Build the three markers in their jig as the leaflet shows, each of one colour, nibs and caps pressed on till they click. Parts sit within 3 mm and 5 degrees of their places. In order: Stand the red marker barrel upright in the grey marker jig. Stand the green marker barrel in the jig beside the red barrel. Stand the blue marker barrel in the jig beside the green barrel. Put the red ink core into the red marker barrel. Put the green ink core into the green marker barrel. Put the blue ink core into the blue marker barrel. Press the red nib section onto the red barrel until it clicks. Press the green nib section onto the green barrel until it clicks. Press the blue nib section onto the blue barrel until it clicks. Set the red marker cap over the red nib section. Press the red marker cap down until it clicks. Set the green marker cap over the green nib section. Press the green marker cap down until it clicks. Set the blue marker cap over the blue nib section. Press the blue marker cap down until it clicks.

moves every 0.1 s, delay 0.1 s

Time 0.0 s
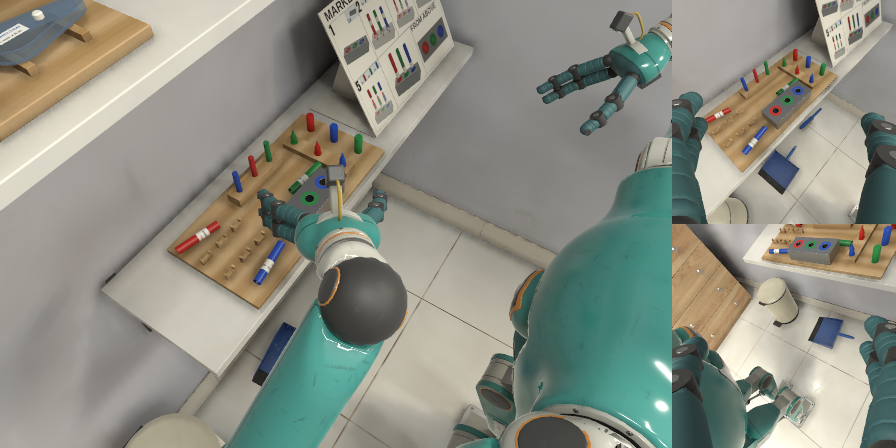C555 R590629394422558477497534594126t500425646i512574647m488574647e672661415 L493620341484552584599509513126t500575645i512426647m488426647e470643250

hold
B505502494
B517506480
B532511464
B543515453
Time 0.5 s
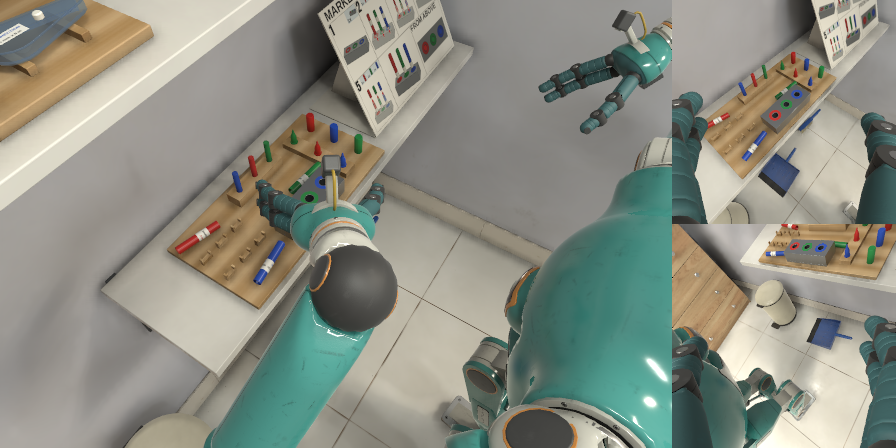C555 R590629395420557480500533594126t500425646i512574647m488574647e672661414 L491619346487551585599510509126t500575645i512426647m488426647e466643254

B545516451
B538513458
B525509472
B509503489
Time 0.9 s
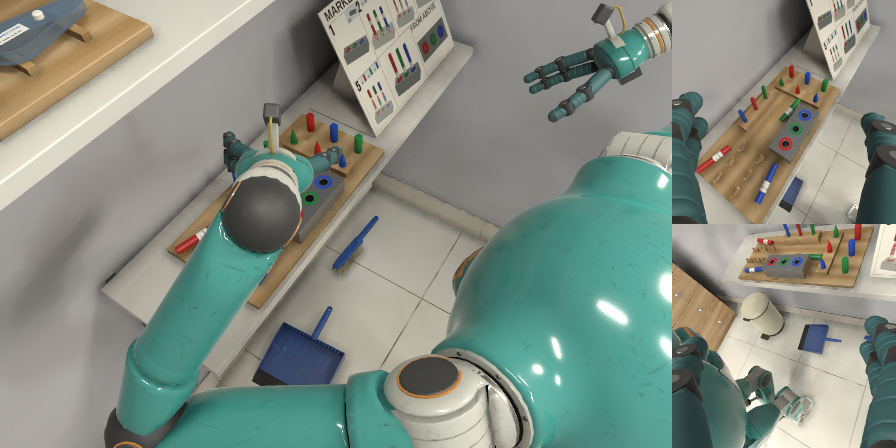C555 R583629401419558491514534593126t500425646i512574647m488574647e668661408 L478620367499552586599509495126t500575645i512426647m488426647e443643279

hold
hold
hold
hold
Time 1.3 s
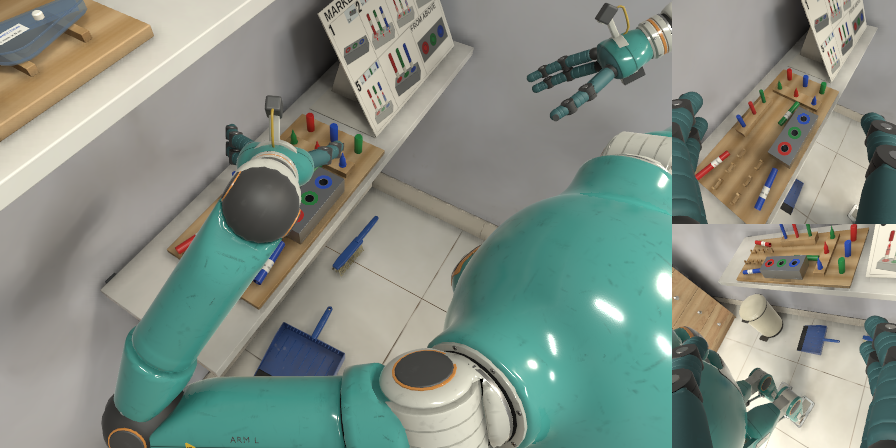C555 R584629401419557492514534593126t500425646i512574647m488574647e668661408 L479619367500551586599509494126t500575645i512426647m488426647e440643282

hold
hold
L494503503499500501500t500498500i500502500m500502500
L485508507497501501500t500490500i500510500m500510500
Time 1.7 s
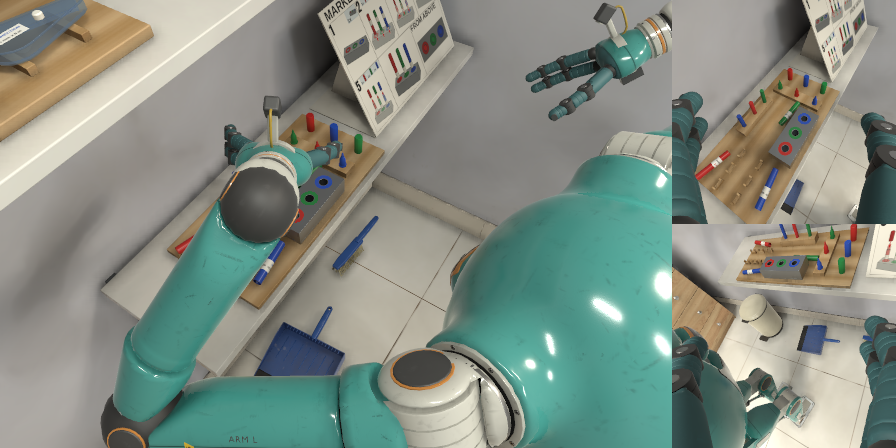C555 R584629401419558492514534593126t500425646i512574647m488574647e668661408 L478620368500552586599510494126t500575645i512426647m488426647e440643282

L478516508494503503500t500488500i500512500m500512500
L474524508490505506500t500489500i500511500m500511500
L470528509485507508500t500492500i500511500m500511500
L469529509481508510500t500493500i500511500m500511500
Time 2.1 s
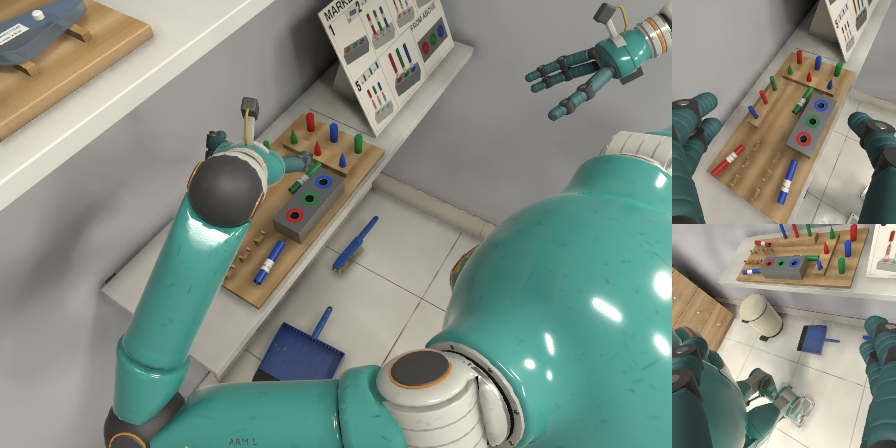C555 R584629401419558492514534593126t500425646i512574647m488574647e668661408 L468629371501562579598515487107t500563646i512439647m488439647e440645280

L469527510479510510500t500494500i500511500m500511500
L469525511478512510500t500494500i500511500m500511500
L470525511478514509500t500494500i500511500m500511500
L471526511477514508500t500493500i500511500m500511500e499478522
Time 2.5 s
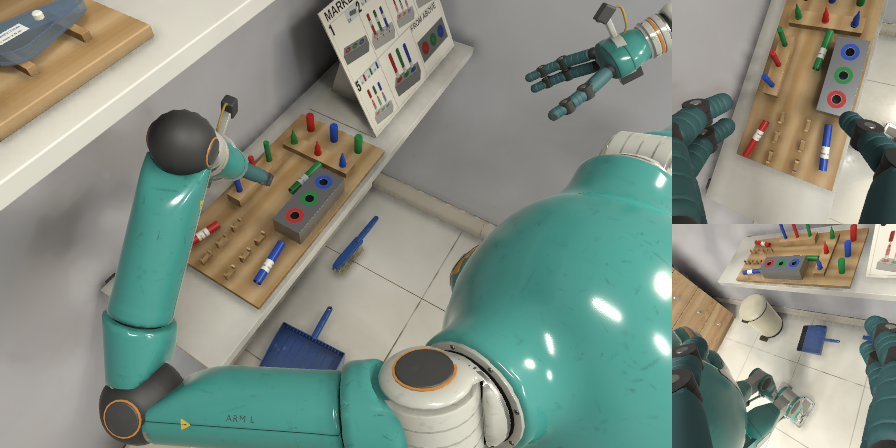C555 R584629401419558492514534593126t500425646i512574647m488574647e668661408 L455641376500583555591523465086t500555646i512451647m488451647e440640286

L472528511478514506500t500492500i500512500m500512500e500472522
L472529511478515505500t500491500i500512500m500512500e502473523
L473532510479515504500t500491500i500512500m500512500e505481529
L475536510481514503500t500491500i500512500m500512500e507487530
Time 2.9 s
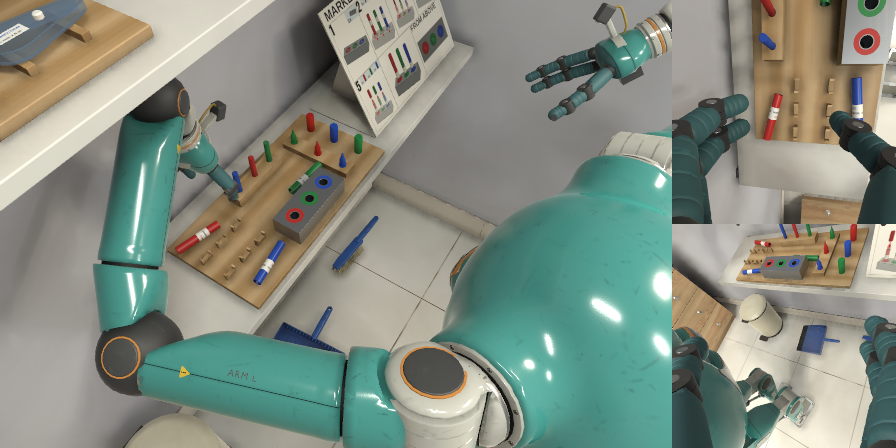C555 R584629401419558492514534593126t500425646i512574647m488574647e668661408 L442654380501597524578514439064t500546646i512465647m488465647e440630297

L479538509485512502500t500491500i500511500m500511500e507496527
L484539506488509501500t500489500i500506500m500506500
L491530503492505501500t500488500i500504500m500504500
L496519501496503501500t500487500
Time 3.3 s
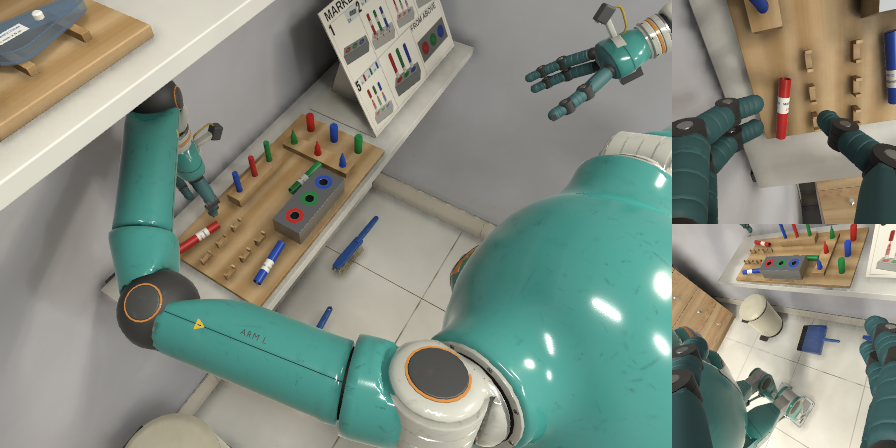C555 R584629401419558492514534593126t500425646i512574647m488574647e668661408 L434671383501600502566501425042t500535646i512476647m488476647e444628309

L499509500t500495499i500506499m500506499
Lt500483494i500515495m500515495
Lt500497500i500501500m500501500
Li500496501m500496501
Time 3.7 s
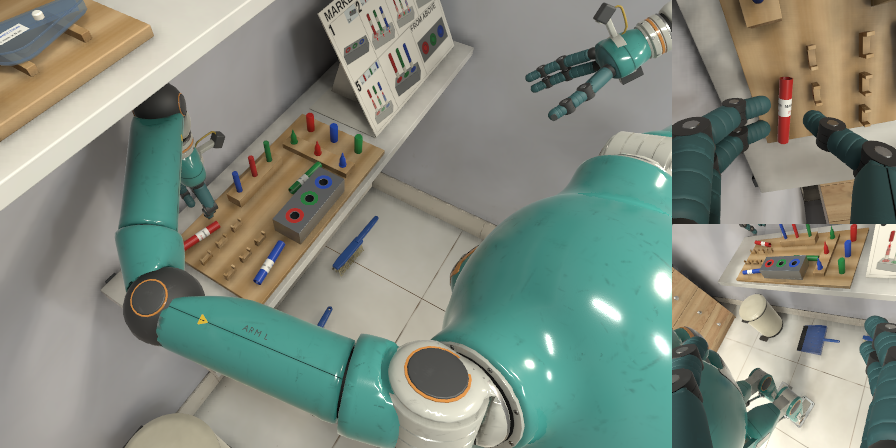C555 R584629401419558492514534593126t500425646i512574647m488574647e668661408 L434674383500600500565500424020t500521644i512484645m488484645e445630311

L500501500i500492502m500492502
L499504499
L499509499t500501500
L499518499
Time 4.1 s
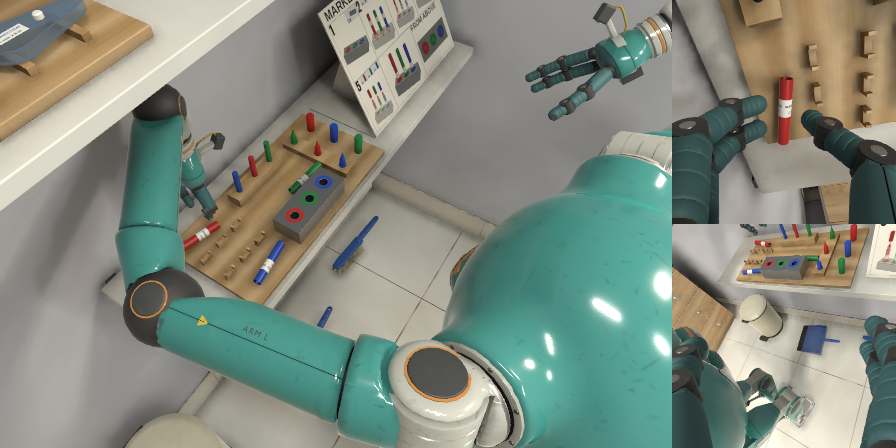C555 R584629401419558492514534593126t500425646i512574647m488574647e668661408 L433675383500600500565500424028t500523646i512478646m488478646e444630310

L499525499
L499529499500499500500
L500528499t500495500i500504500m500504500
L500521500i500505500m500505500
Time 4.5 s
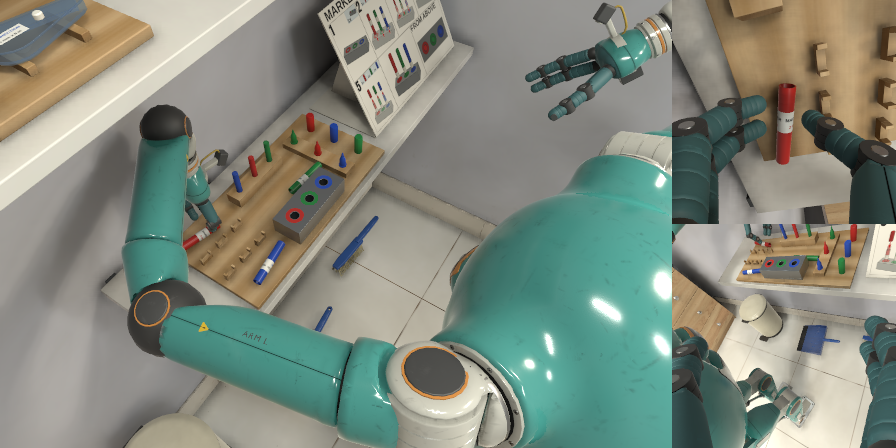C555 R584629401419558492514534593126t500425646i512574647m488574647e668661408 L433686383500600500566500425029t500524646i512477646m488477646e444635309

L500513500t500495500
L500506500t500495500i500505500m500505500
Lt500495500i500505500m500505500
Lt500495500i500505500m500505500
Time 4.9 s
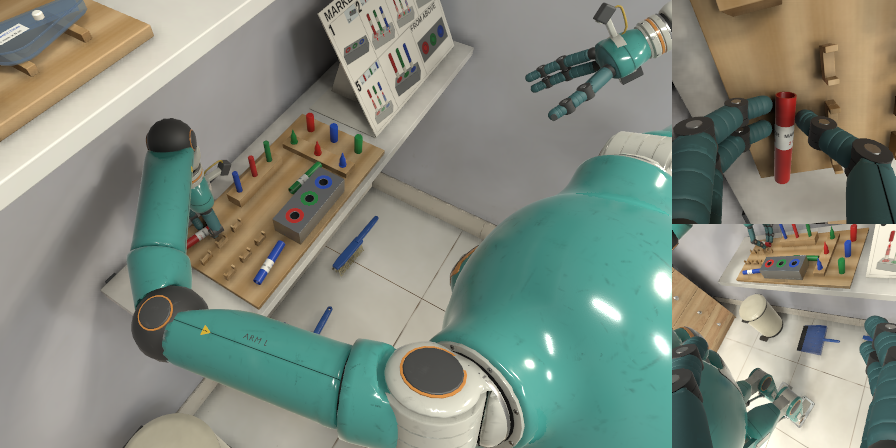C555 R584629401419558492514534593126t500425646i512574647m488574647e668661408 L433691383500600500566500424017t500517646i512483646m488483646e444638309

Lt500495500i500505500m500505500
Lt500497498i500502499m500502499
Lt500492497i500505498m500505498
Lt500488494i500509496m500508496
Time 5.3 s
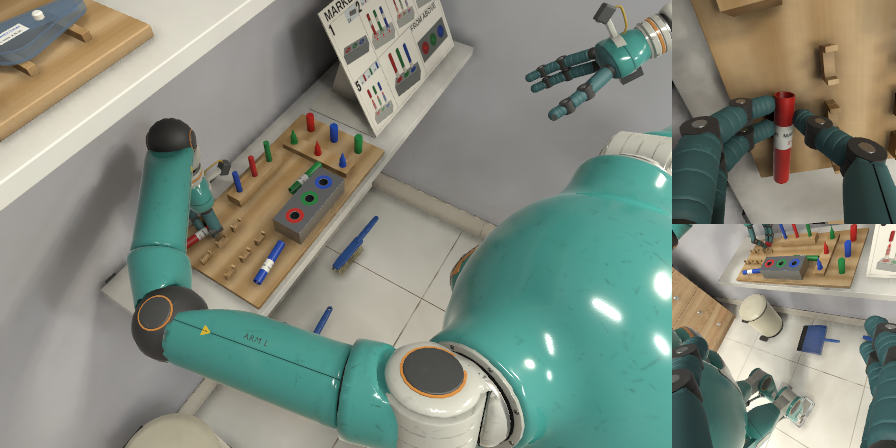C555 R584629401419558492514534593126t500425646i512574647m488574647e668661408 L433691383500600500566500424013t500515646i512485647m488485647e444638309

Lt500487494i500510496m500509496
Lt500487494m500510496
hold
hold
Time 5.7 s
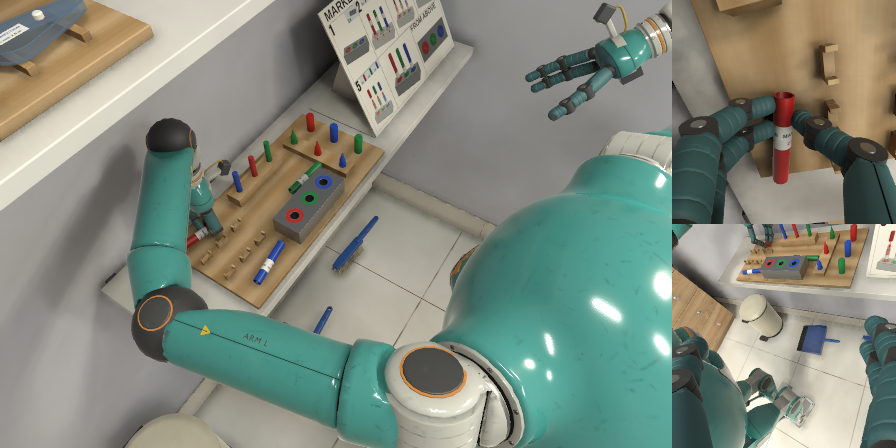C555 R584629401419558492514534593126t500425646i512574647m488574647e668661408 L433691383500600500566500425011t500514645i512485646m488486646e444638309

L500496500
L500491500501500499500
L501483500504499498500
L503476499508497497500
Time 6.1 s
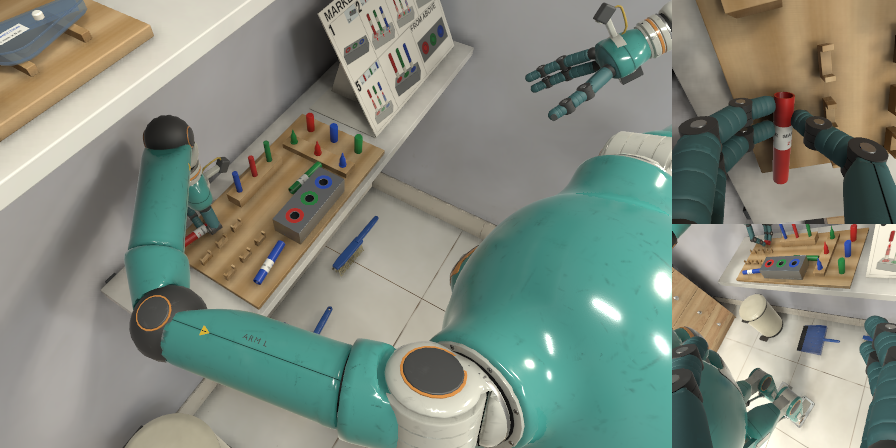C555 R584629401419558492514534593126t500425646i512574647m488574647e668661408 L433688383501600501566500425011t500514645i512485646m488486646e444637308

L508470499515494495500
L513468498521492493500
L516470497525492490500
L518474497526492488500
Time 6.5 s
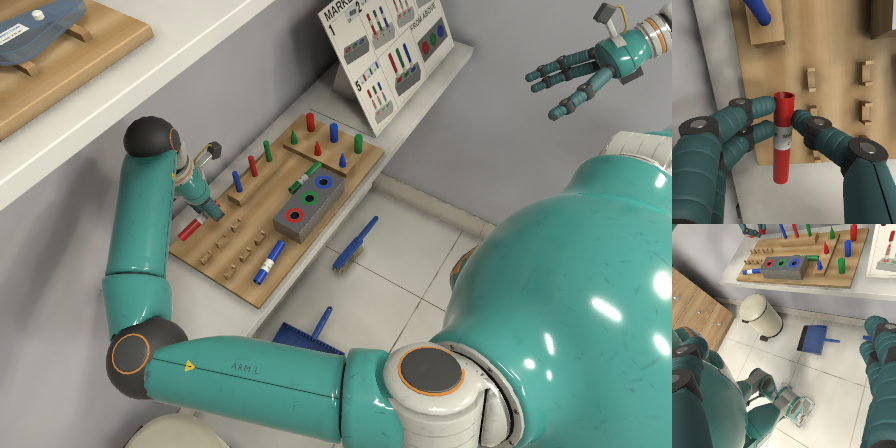C555 R584629401419558491514534593126t500425646i512574647m488574647e668661408 L438675383509596527573512433011t500514645i512485646m488486646e441636297

L519479498526492487500
L521482499526492486500
L522485499527492485500
L523487499526493485500
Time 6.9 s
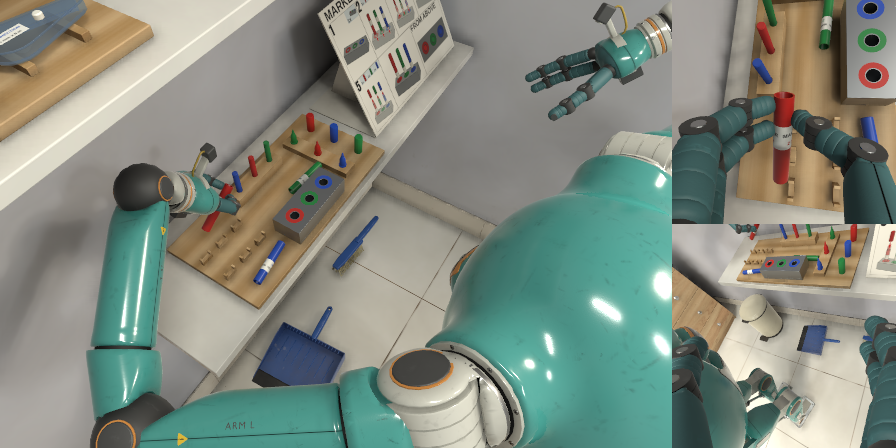C555 R584629401419557491514534593126t500425646i512574647m488574647e668661408 L447666382522575563584518449011t500514645i512485646m488486646e440641276

L524489499526495484500
L526490500526496483500
L529492501526496483500
L532494502525497484500
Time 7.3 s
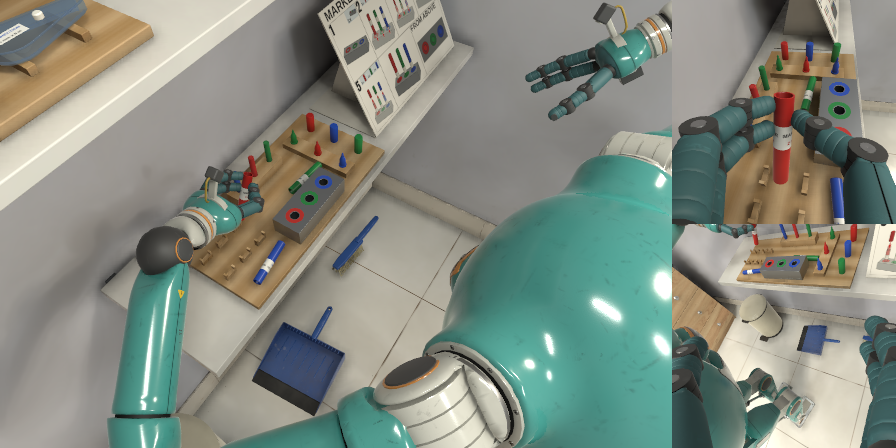C555 R584629401419557491514534593126t500425646i512574647m488574647e668661408 L458660382531539587592512462011t500514645i512485646m488486646e444652260

L534498502522498485500
L533501501518499487500
L526503501512499491500
L517505501506500496500
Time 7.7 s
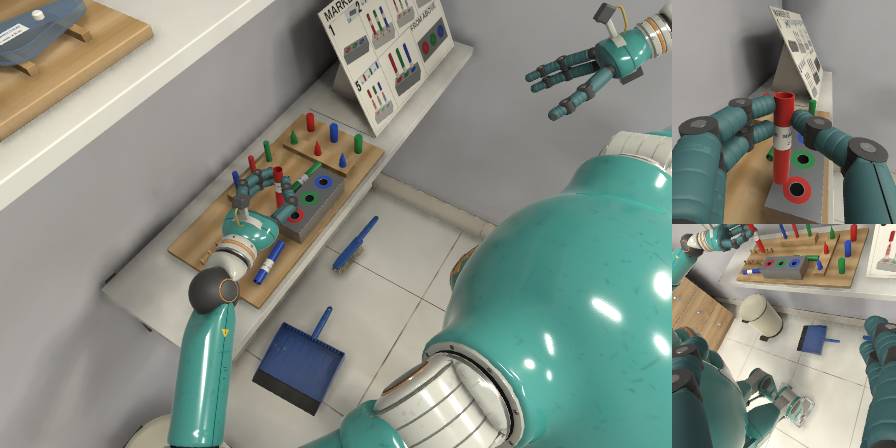C555 R584629401419558491514534593126t500425646i512574647m488574647e668661408 L473658382532504595595501468011t500514645i512485646m488486646e454671254

L509504501
L503502500501500499500
L500500500
hold
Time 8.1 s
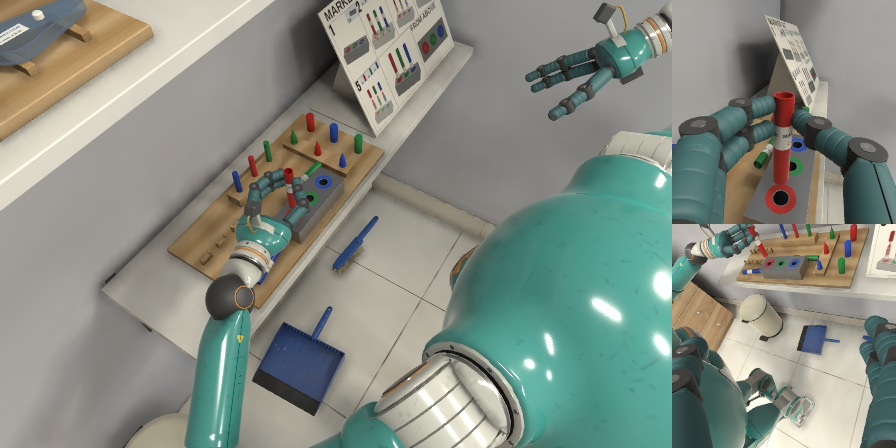C555 R584629401419558492514534593126t500425646i512574647m488574647e668661408 L476659382532500595595500468011t500514645i512485646m488486646e457676254

hold
L501503500
L501506499
L500511499500500501500
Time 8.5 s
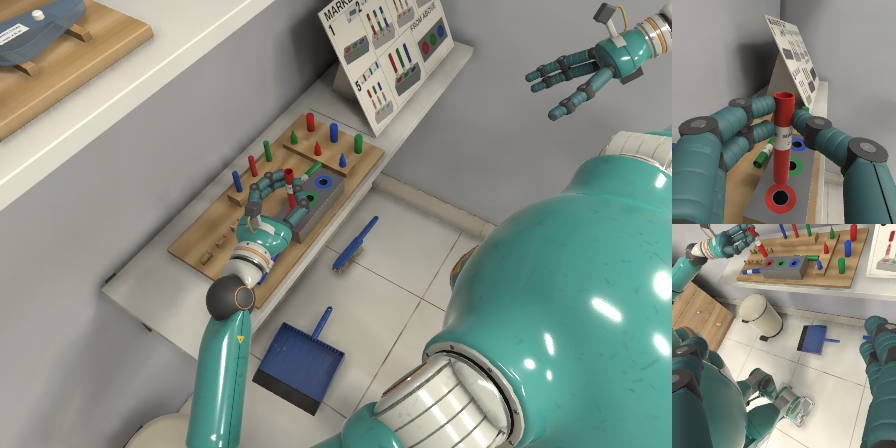C555 R584629401419558492514534593126t500425646i512574647m488574647e668661408 L476660382532500595595500468011t500514645i512485646m488486646e457676254

L500514499
L500514499
L500511500
L500507500
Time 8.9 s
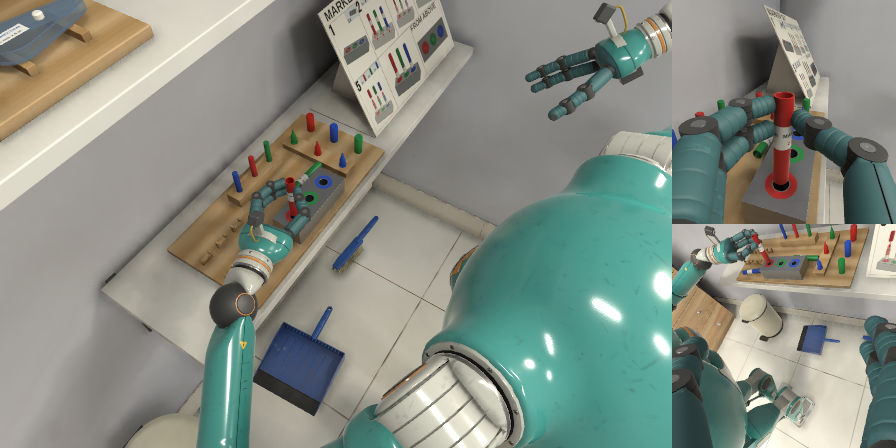C555 R584629401419558492514534593126t500425646i512574647m488574647e668661408 L476665382532500595595501468011t500514645i512485646m488486646e461681253

L501505500
L500505500
L500507500
L500509500
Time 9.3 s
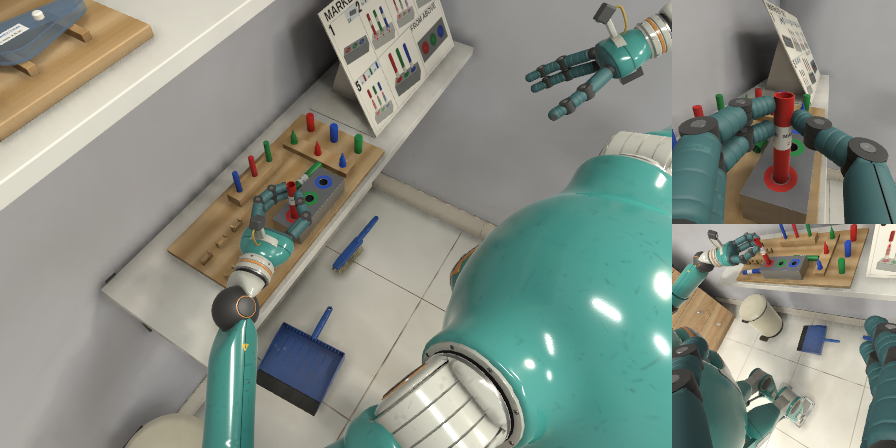C555 R584629401419558492514534593126t500425646i512574647m488574647e668661408 L476668382532500595595501468011t500514645i512485646m488486646e462683254

L500511500
L500512500
L500513500t500488496i500511496
L500511500
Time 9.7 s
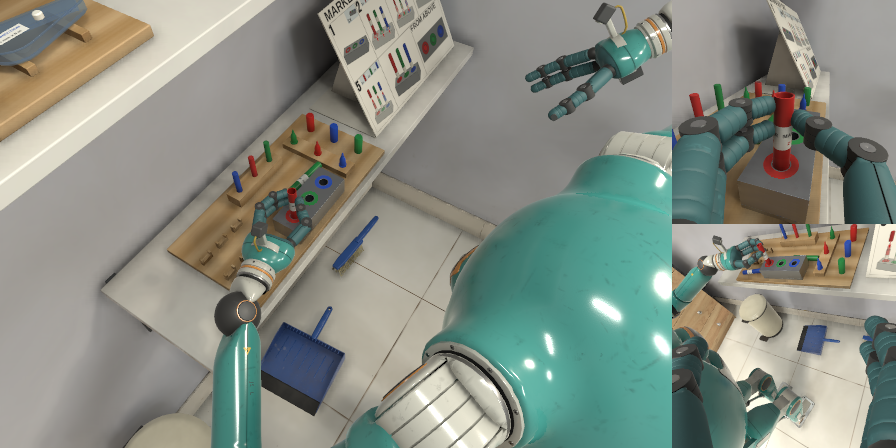C555 R584629401419558492514534593126t500425646i512574647m488574647e668661408 L476673382532500595595501468011t500514645i512486646m488486646e466686254

L500508500
L500504500
hold
L500502500
hold
R500500502t500504500i500496500m500496500 Lt500491496i500508497m500507498
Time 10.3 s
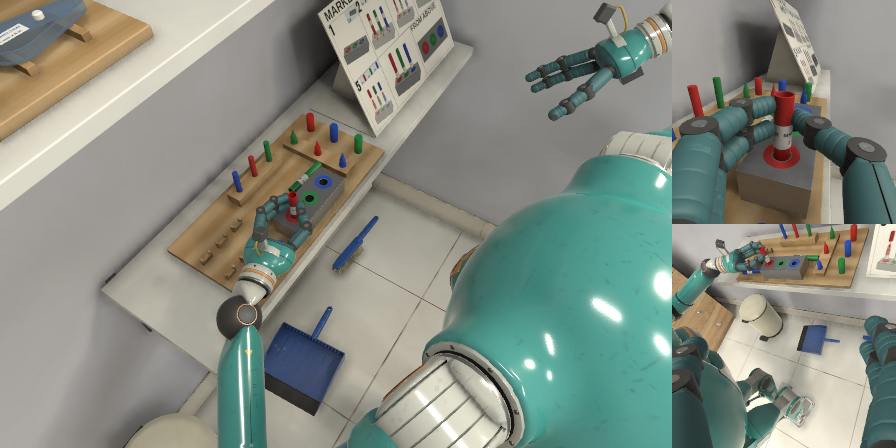C555 R584629401419558492514534593126t500425646i512574647m488574647e668661408 L476675382532500595595501468011t500514646i512486646m488486646e468689254

R500499511t500512500i500488500m500488500 L500501500t500497499i500503499m500502499
R499500522 L500500500t500501500i500499500m500499500
R490511529t500510499i500489499m500489499 L500500501500500501500t500502500i500498500m500498500
R478523532t500507499i500490499m500490499 Lt500503500i500496500m500497500
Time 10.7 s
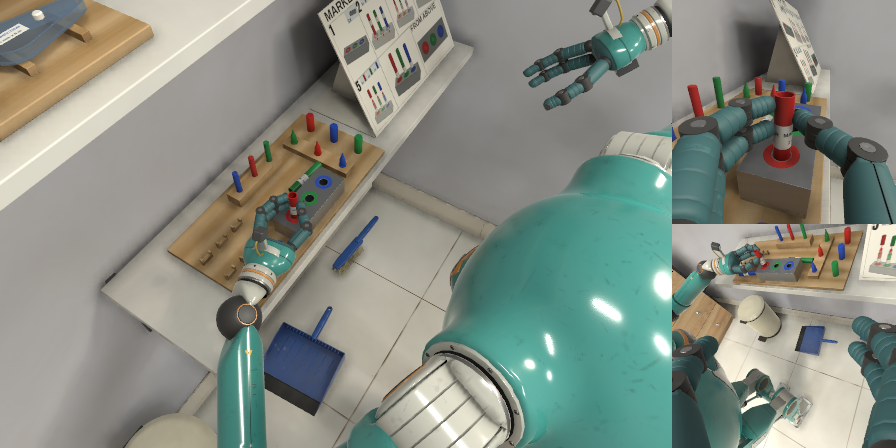C555 R583629408419558491514534593109t500436646i512562647m488562647e667661408 L476675382532500595595501468014t500516646i512485646m488485646e468689254

R466531535501500500500t500506500i500489500m500489500e493507503 L500498500t500504500i500496500m500496500
R456536537502500499500t500506500i500488500m500488500 L499496499t500508499i500493500m500493500
R446540532502500499500t500506500i500487500m500487500 L499492498t500506499i500495500m500495500
R437542524502499499500t500507500i500488500m500488500 L499489496
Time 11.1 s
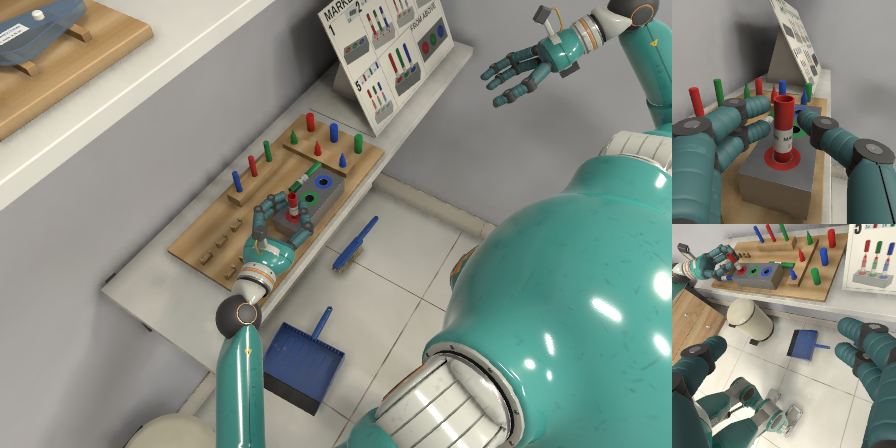C555 R568644424419559491513533593089t500443646i512550647m488550647e664664410 L476674382532500595595502468024t500521646i512480646m488480646e467688254

R437537513503499499500t500508500i500488500m500488500 L499485494t500501500
R439532505504499498500t500509500i500488500m500488500e477472531 L498483494
R445526496504499498500t500509500i500488500m500488500e475465531 L496481492499500500500
R451521487504498498500t500509500i500488500m500488500e470470529 L491480488498499500500
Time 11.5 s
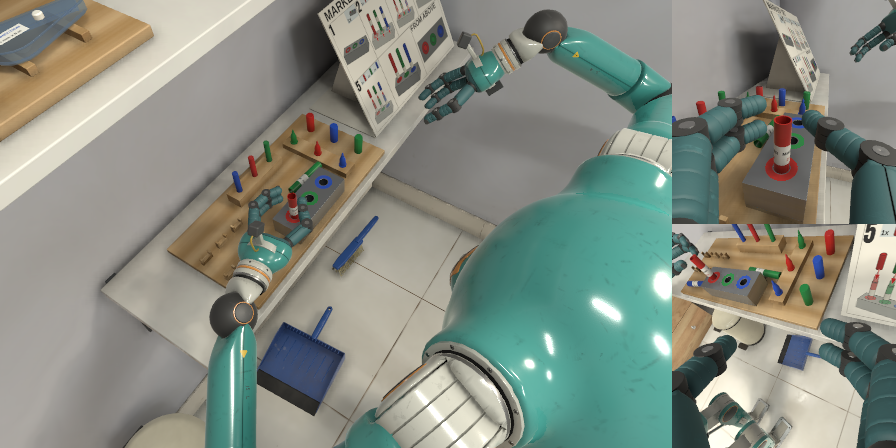C555 R541659430422562491512529595066t500452646i512536647m488536647e655657423 L475667379532500595595502468029t500524645i512477646m488478646e464684251

R456516480505497498500t500509500i500488500m500488500e463479527 L488479484497498500500
R460513475506496496500t500512500i500495500m500495500e455490525 L482478477494495500500
R463510471507495495500t500512500i500495500m500495500 L477478470491493500500
R470507472508493494500t500512500 L475479467490492500500e495442464
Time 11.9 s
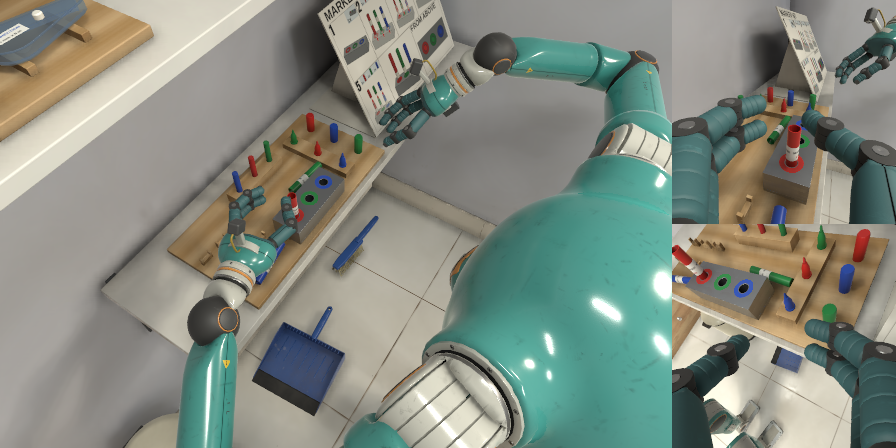C555 R522667422426566492508521597044t500464646i512525647m488525647e640648435 L468658371526508596596500473029t500524645i512477646m488478646e459671243

R478506476509492493500t500504499 L476483468489491500500e500441465
R482503483510491492500t500516495i500486496m500486496 L477484470488490500500
R484503488510491491500t500505500i500499500m500499500 L477485471488489500500
R486502493510490491500t500514496i500490497m500490497 L478486471488489500500
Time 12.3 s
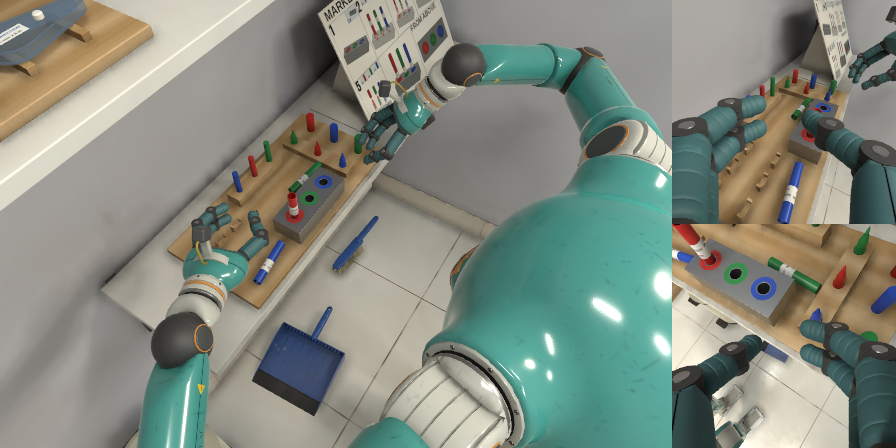C555 R512669413435576493498507600024t500477644i512518645m488518645e618650442 L456651357512525596599497488029t500524645i512477646m488478646e458645229

R488502496510489491500t500497503i500506502m500506502 L478487471488490500500
R487502499509488491500 L476488471488489500500
R485501502509488490500t500494503 L475489470489489500500
R486499504509488490500 L474490468489489501500
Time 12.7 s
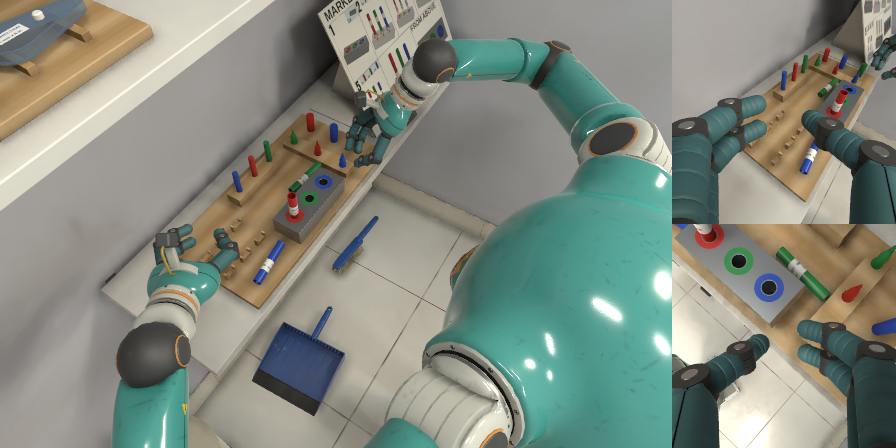C555 R507671412448585494481495598025t500478645i512520646m488520646e602648444 L445646344497542591600497505029t500524645i512477646m488478646e463633220

R487499505508487490500t500499500 L472490466490489501500
R489499505507487490500e473484498 L472493466491491500500
R489498505507487490500e474482497 L473496467493493500500
R489497505507487490500 L479498474496495500500
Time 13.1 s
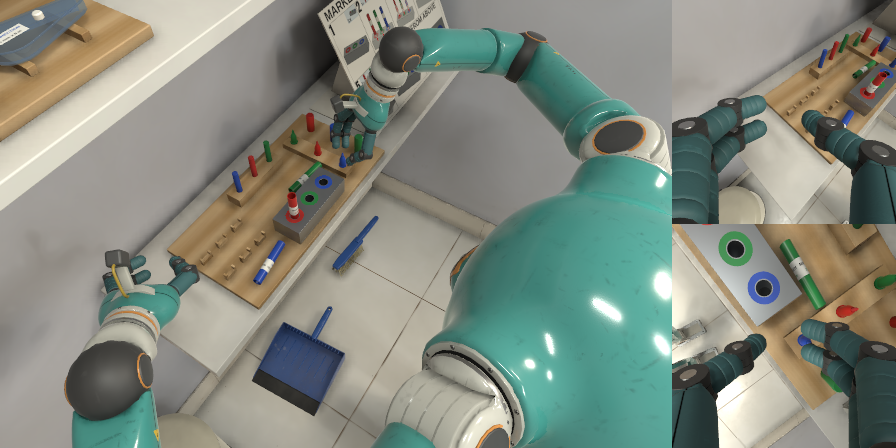C555 R502670415463593496461489592028t500476646i512522647m488522647e589642444 L432643330484555582598499520029t500524645i512477646m488478646e467635216

R490498505507487490500 L486501483498497500500
R490498505506487489500 L493501492
R488498505505486489500 L498500498499500501500
R486499505504486490500
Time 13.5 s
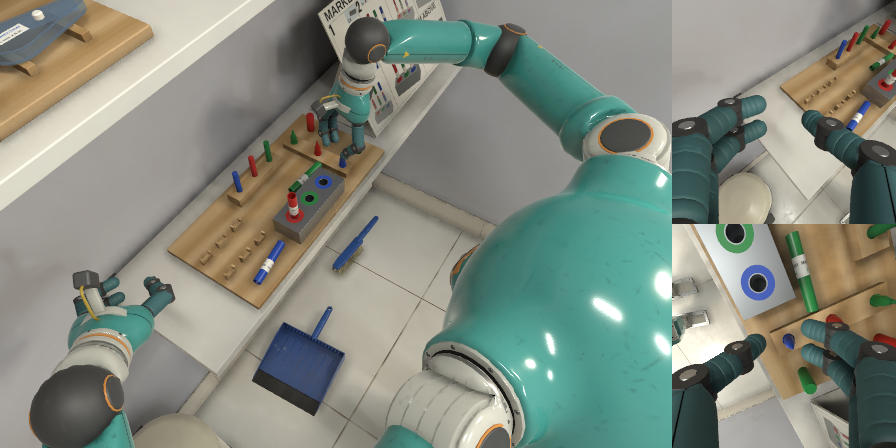C555 R497669417480598498442490581028t500476646i512522647m488522647e577637442 L427643323481557580597500524029t500524645i512477646m488478646e469637215

R485500505504486490500e473486489
R481503505503487490500e472483487 Le501497499
R479507505502489491500e471489484
R482508504502493494500e478495486
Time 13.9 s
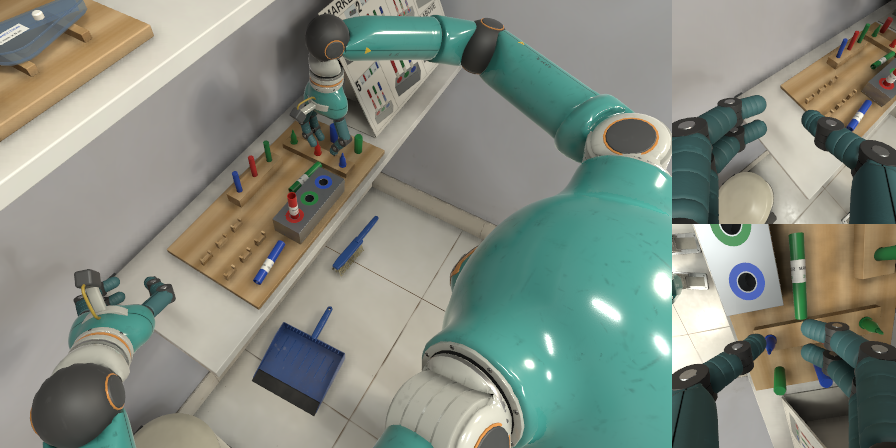C555 R490671420496600499425497566028t500476646i512522647m488522647e564631437 L427643323480558579597501523029t500524645i512477646m488478646e469636215

R487509502501496497500
R493506501
hold
hold
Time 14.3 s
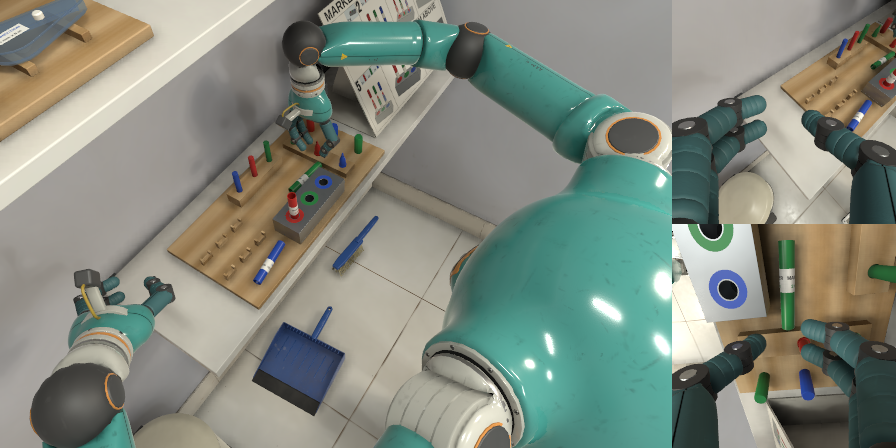C555 R486674421500600500422500562028t500476646i512522647m488522647e557630433 L427643323480557579597501523029t500524645i512477646m488478646e469635214

R499504501
R498509501
R498518500
R498525500
R498528501500501501500
